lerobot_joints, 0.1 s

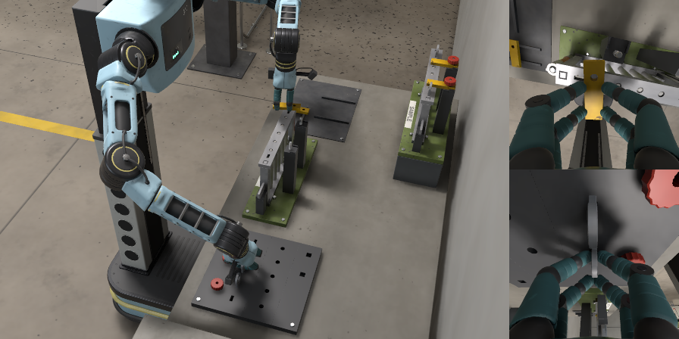R joints 35 62 -61 69 -74 64 -10, 436 -375 24, 0 46 -89, -100 0 0, 4, tips 19 -9 131, 19 10 131, -19 6 132, -19 -8 131. L joints 75 34 -82 112 -102 94 -2, 406 80 213, -1 2 -100, 19 -98 -2, 17, tips 19 16 129, 19 -17 130, -19 -17 130, -19 16 129. Torso joints 809. Base. Camera 778 -1360 1319, -23 70 -68, 95 31 0
{"right_j1.pos": 35.3, "right_j2.pos": 62.4, "right_j3.pos": -60.9, "right_j4.pos": 68.9, "right_j5.pos": -73.8, "right_j6.pos": 64.1, "right_j7.pos": -10.4, "right_grip.pos": 3, "right_thumb_x.pos": 18.5, "right_thumb_y.pos": -9.5, "right_thumb_z.pos": 131.3, "right_index_x.pos": 18.6, "right_index_y.pos": 10.5, "right_index_z.pos": 131.3, "right_middle_x.pos": -18.6, "right_middle_y.pos": 6.4, "right_middle_z.pos": 131.5, "right_ring_x.pos": -18.6, "right_ring_y.pos": -7.6, "right_ring_z.pos": 131.3, "left_j1.pos": 74.8, "left_j2.pos": 33.9, "left_j3.pos": -82.5, "left_j4.pos": 111.5, "left_j5.pos": -102.1, "left_j6.pos": 94.5, "left_j7.pos": -2.5, "left_grip.pos": 15, "left_thumb_x.pos": 18.6, "left_thumb_y.pos": 16.2, "left_thumb_z.pos": 129.0, "left_index_x.pos": 18.6, "left_index_y.pos": -16.9, "left_index_z.pos": 130.0, "left_middle_x.pos": -18.6, "left_middle_y.pos": -16.9, "left_middle_z.pos": 129.7, "left_ring_x.pos": -18.6, "left_ring_y.pos": 16.2, "left_ring_z.pos": 129.5, "t1.pos": 809.0, "forward.pos": 0.0, "left.pos": 0.0, "turn_left.pos": 0.0}

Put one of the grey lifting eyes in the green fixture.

{"right_j1.pos": 35.3, "right_j2.pos": 63.5, "right_j3.pos": -60.7, "right_j4.pos": 70.5, "right_j5.pos": -73.6, "right_j6.pos": 64.3, "right_j7.pos": -9.7, "right_grip.pos": 0, "right_thumb_x.pos": 18.5, "right_thumb_y.pos": 14.5, "right_thumb_z.pos": 118.3, "right_index_x.pos": 18.6, "right_index_y.pos": -23.5, "right_index_z.pos": 109.3, "right_middle_x.pos": -18.6, "right_middle_y.pos": -24.6, "right_middle_z.pos": 109.5, "right_ring_x.pos": -18.6, "right_ring_y.pos": 22.4, "right_ring_z.pos": 110.3, "left_j1.pos": 77.1, "left_j2.pos": 17.8, "left_j3.pos": -83.4, "left_j4.pos": 97.9, "left_j5.pos": -101.9, "left_j6.pos": 95.2, "left_j7.pos": -9.4, "left_grip.pos": 2, "left_thumb_x.pos": 18.6, "left_thumb_y.pos": -9.2, "left_thumb_z.pos": 115.2, "left_index_x.pos": 18.6, "left_index_y.pos": 23.9, "left_index_z.pos": 101.0, "left_middle_x.pos": -18.6, "left_middle_y.pos": 23.0, "left_middle_z.pos": 101.7, "left_ring_x.pos": -18.6, "left_ring_y.pos": -22.4, "left_ring_z.pos": 102.7, "t1.pos": 809.0, "forward.pos": -0.1, "left.pos": 0.2, "turn_left.pos": 0.0}
